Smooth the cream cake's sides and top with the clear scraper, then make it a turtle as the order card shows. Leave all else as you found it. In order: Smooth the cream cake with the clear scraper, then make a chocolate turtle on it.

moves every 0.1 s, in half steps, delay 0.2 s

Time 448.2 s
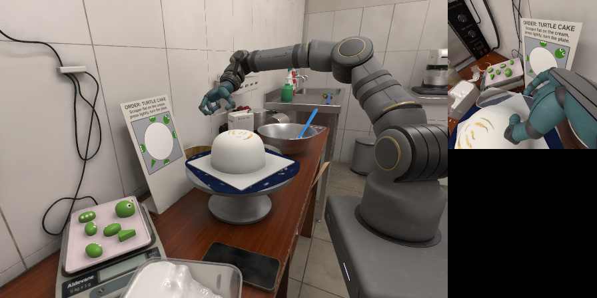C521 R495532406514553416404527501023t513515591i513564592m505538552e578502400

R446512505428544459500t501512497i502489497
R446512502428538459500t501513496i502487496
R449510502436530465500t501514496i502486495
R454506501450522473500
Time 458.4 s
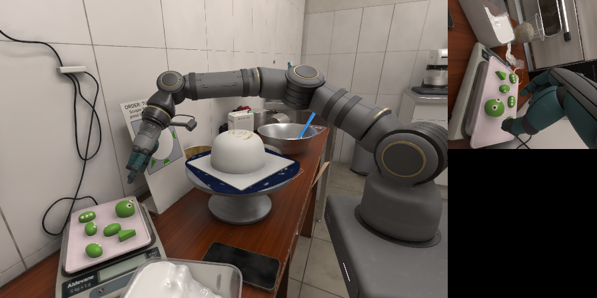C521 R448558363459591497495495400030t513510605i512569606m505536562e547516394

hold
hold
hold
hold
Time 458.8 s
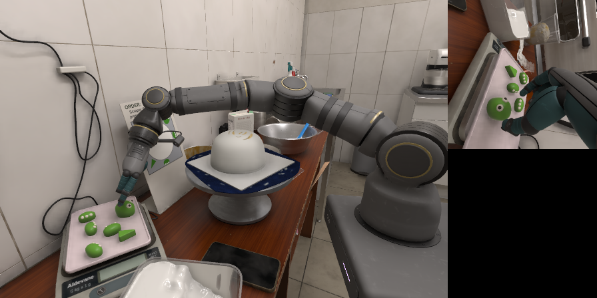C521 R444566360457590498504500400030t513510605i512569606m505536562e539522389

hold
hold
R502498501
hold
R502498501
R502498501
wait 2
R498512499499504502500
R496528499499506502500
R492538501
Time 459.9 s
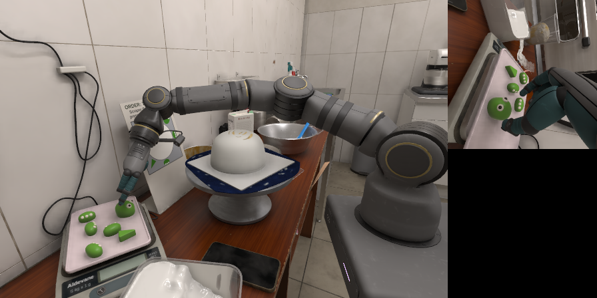C521 R444566360456590499504500400030t513510605i512569606m505536562e539522389

R492538501500504500500e494510498
R493532502
R496522499
R497512500
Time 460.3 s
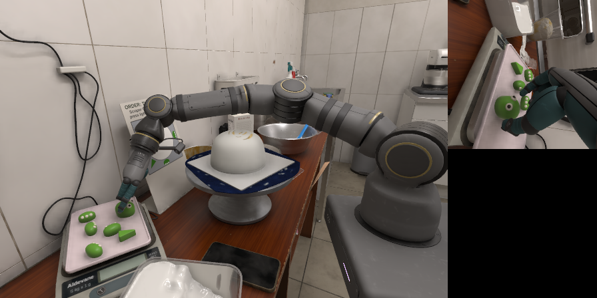C521 R443571360456590499501500400030t513510605i512569606m505536562e539524390

hold
hold
hold
Rt500507500i500495500
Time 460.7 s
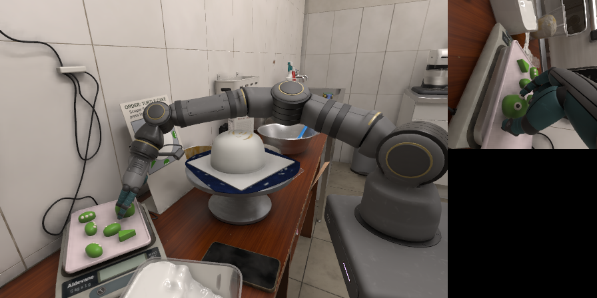C521 R443574360456590500500500400030t513510605i512569606m505536562e538525389

Rt500512500i500489500
Rt499512500i500488500
Rt500503499i501496499
Rt500505499i501495499m500500498
Rm500500497
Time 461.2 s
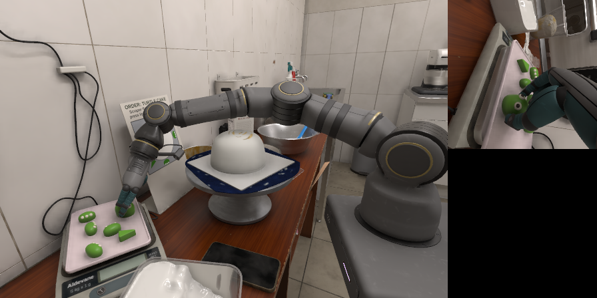C521 R443574360456590500500500400018t513518605i512561606m505536562e538525389

R502496501t500507499i500494499
R504488501t501506499m500500497
R506478502m500500497
R507466500
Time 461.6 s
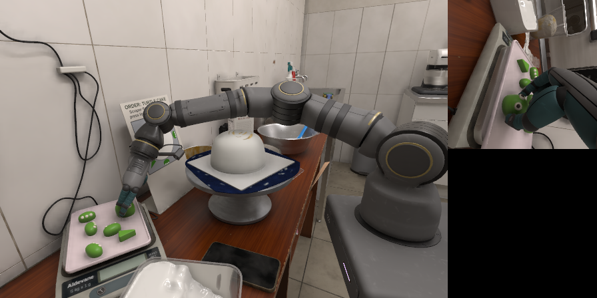C521 R443574360456590500500500400017t513519604i513561605m505536560e538525389

R508462499
R508460499m500501498
R507470500
R504482501
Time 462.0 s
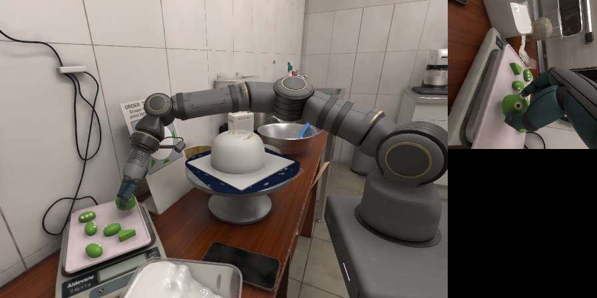C521 R444568360456590500500500400017t513519604i512561605m505536557e540522390

hold
hold
hold
R516470502496498499500
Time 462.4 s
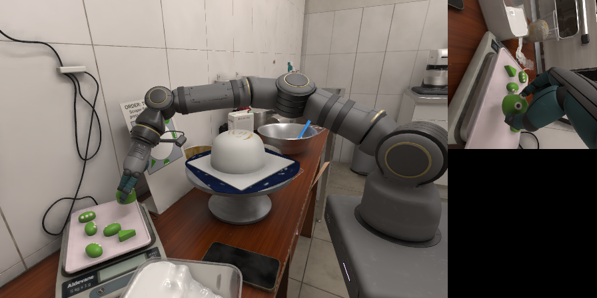C521 R445565360456590500500500400018t513519604i512561605m505537555e541520390

R536440504489496494500
R572410511482492491500
R601398515475490487500
R629398520469488485500
R645402522467486483500e606462548
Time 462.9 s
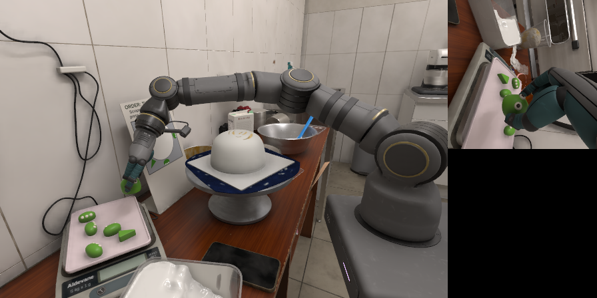C521 R450557361458591494502495400018t513519604i512561605m505537555e544517392

R656416528469486485500
R662426533471486486500
R666442538476490489500
R667454543483492493500
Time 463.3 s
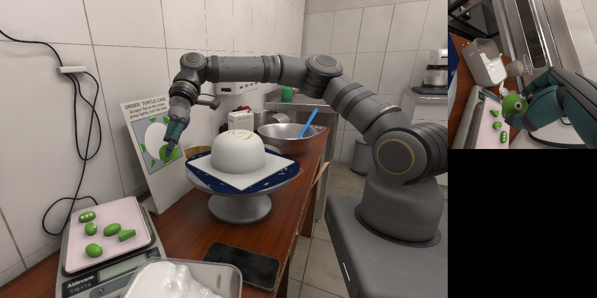C521 R474540364467591475508477403018t513519604i512561605m505537555e562510401

R665474549
R658492552503498500500
R647514556515502506500
R636534558526506512500
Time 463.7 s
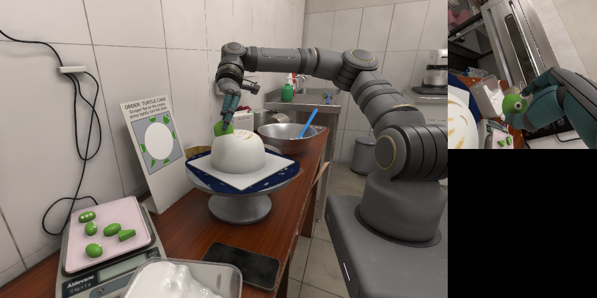C521 R502532371472589464511466407018t513519604i512561605m505537555e587508406

R616558555535510516500
R593578549541512518500
R556592536540512517500
R522592524531508513500
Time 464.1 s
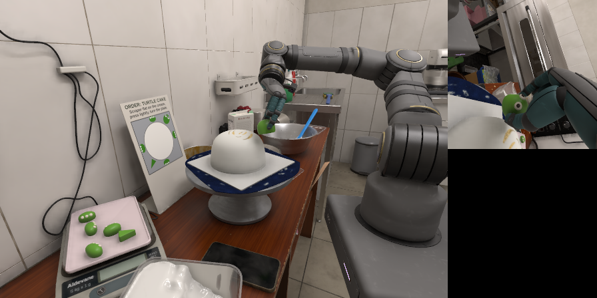C521 R526536381465591477509479403018t513519604i512561605m505537555e613510400

R499572512520504507500
R491548506
R489532502
R489526502
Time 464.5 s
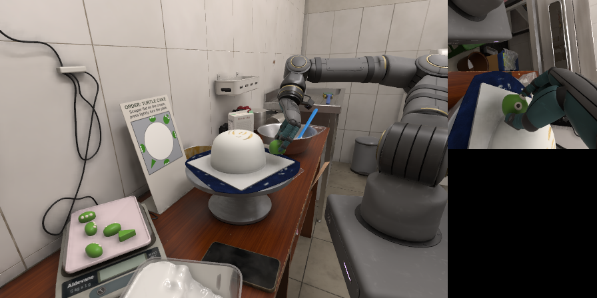C521 R533552386456590497505499400017t513519604i512561605m505537555e625513395

hold
R496508499
hold
hold
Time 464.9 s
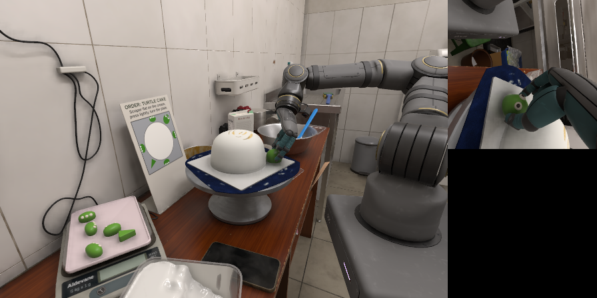C521 R531557387456590498504500400017t513519604i512561605m505537555e624513396

Rt499505499
hold
hold
R497500500
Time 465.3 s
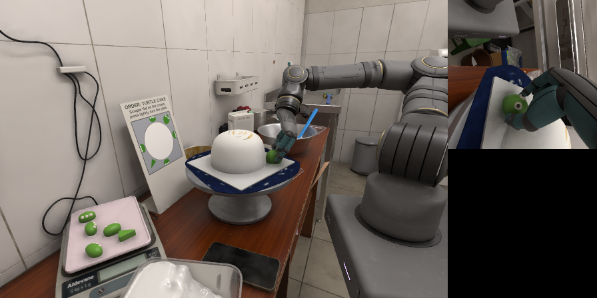C521 R531557387456590498504500400018t513519604i512561605m505537555e624513396

R496500499
hold
hold
hold
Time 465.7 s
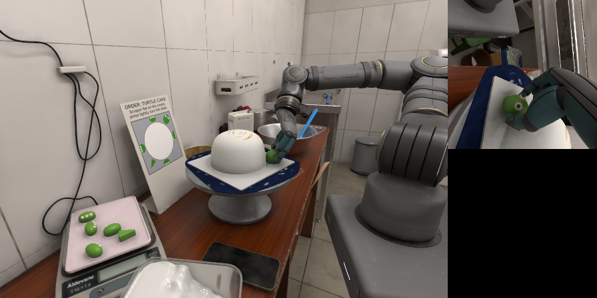C521 R531557387456590498504500400018t512519604i512561605m505537555e624513396

Rt501504499i501496499
R499498502t500501500i500499500
R500496500t500499500i500501500
R500490500t500499500i500501500
R504478501t500498500i500502500
R504464501498504499500t500497500i500503500
R499448494500516490500t500493500i500507500m500500503
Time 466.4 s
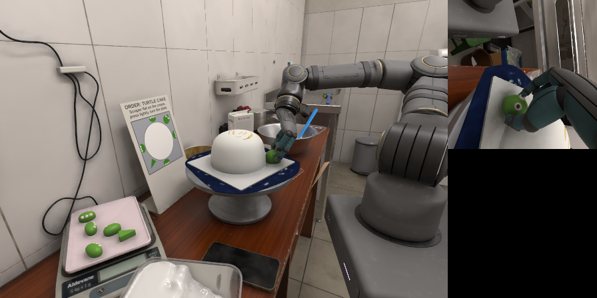C521 R531556386456590498504500400020t512517604i512562605m505537555e624513396

R488436486501530478500m500499504
R464426468503550465500i500504500m500500505
R440424453504568458500m500500504
R418432442503582455500m500500503
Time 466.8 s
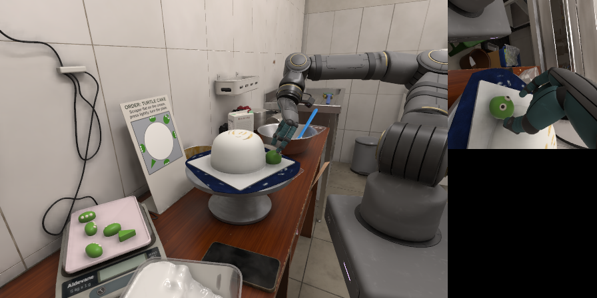C521 R532548386460592502496500400027t512512604i513567605m505537558e624509393

R406444438504588458500
R397460437502592464500
R393474436501594468500
R389488438502596474500
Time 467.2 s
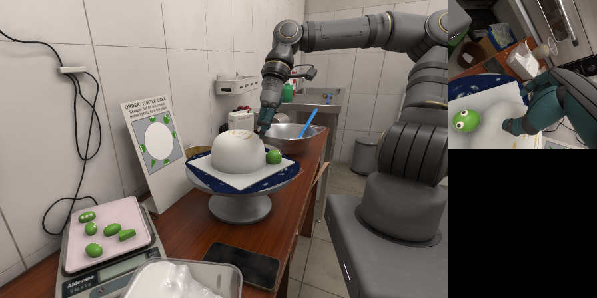C521 R521536378490598516454509411030t512510604i512569605m505537562e611490381

R385500440503596480500
R384514442502598487500
R383524443503600492500
R382536448501600498500
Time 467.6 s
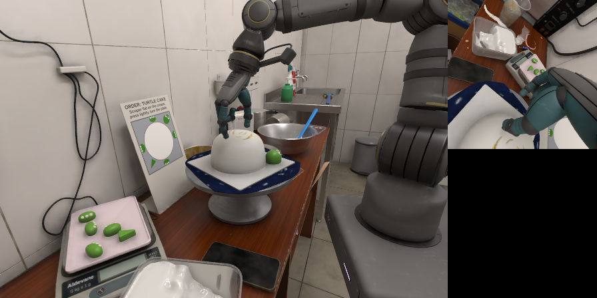C521 R503533366517597515417523450030t512510604i512569605m505537562e592478362

R381546449502600504500
R382556451504600511500e396538401
R384564452505600516500e398554395
R388570453506598522500
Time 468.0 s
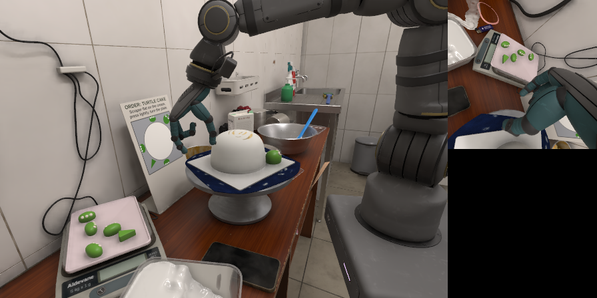C521 R483539356527596503404527505030t512510604i512569605m505537562e573479346

R393576456507596528500
R402582460506590532500
R416582466507582535500
R441572476506564532500
